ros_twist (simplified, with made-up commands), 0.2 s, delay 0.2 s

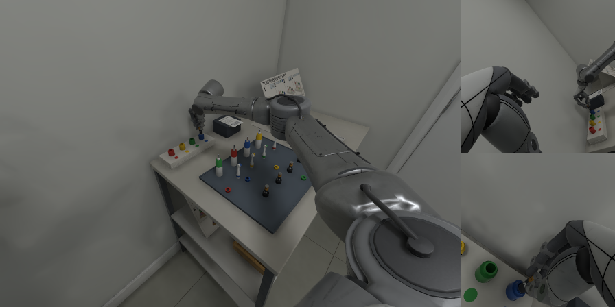R 888 -344 106, 9 -11 -99, 97 24 6, 5, tips 16 38 134, 26 59 136, 7 59 135, -11 47 60. L 561 225 369, 42 -51 -75, -44 61 -66, 104, tips 9 10 133, 25 -112 135, 6 -113 135, -11 -113 131. Base. Head -32 37. Camera 130 -46 550, 67 -42 -61, -53 -85 0

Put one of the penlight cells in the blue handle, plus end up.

right_twist: {linear: {x: 0.006, y: -0.015, z: -0.022}, angular: {x: 0.31, y: 0.08, z: 0.01}}
right_gripper: {position: 0.000}
right_thumb: {thumb_x: 0.000, thumb_y: 0.000, thumb_z: 0.000}
right_index: {index_x: 0.000, index_y: 0.000, index_z: 0.000}
right_middle: {middle_x: 0.000, middle_y: 0.000, middle_z: 0.000}
right_ring: {ring_x: 0.000, ring_y: 0.000, ring_z: 0.000}
left_twist: {linear: {x: 0.000, y: 0.000, z: 0.000}, angular: {x: 0.00, y: 0.00, z: 0.00}}
left_gripper: {position: 0.104}
left_thumb: {thumb_x: 0.000, thumb_y: 0.000, thumb_z: 0.000}
left_index: {index_x: 0.000, index_y: 0.000, index_z: 0.000}
left_middle: {middle_x: 0.000, middle_y: 0.000, middle_z: 0.000}
left_ring: {ring_x: 0.000, ring_y: 0.000, ring_z: 0.000}
cmd_vel: {linear: {x: 0.000, y: 0.000}, angular: {z: 0.00}}
head: {pan: 0.00, tilt: 0.00}
